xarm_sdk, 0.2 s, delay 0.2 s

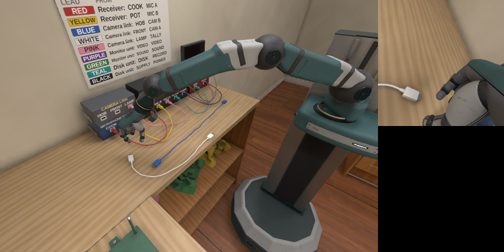R 609 -530 74, -5 4 -100, 72 -70 -6, 19, tips 16 23 125, 15 70 125, 7 43 74. Base. Camera 844 -32 540, -58 -53 -62, -67 74 0
arm.set_servo_cartesian([608.8, -530.4, 74.3, -176.3, 0.7, 45.9])
arm.set_gripper_position(166)
arm.move_thumb(15.6, 23.0, 124.8)
arm.move_index(15.5, 70.2, 125.5)
arm.move_middle(6.5, 43.2, 74.0)
base.move(0.0, 0.0, 0.0)

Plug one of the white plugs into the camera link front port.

arm.set_servo_cartesian([629.7, -529.6, 47.4, -179.9, 6.5, 55.2])
arm.set_gripper_position(165)
arm.move_index(15.4, 70.7, 124.7)
arm.move_middle(6.5, 43.3, 74.2)
base.move(-0.1, 0.0, 0.0)
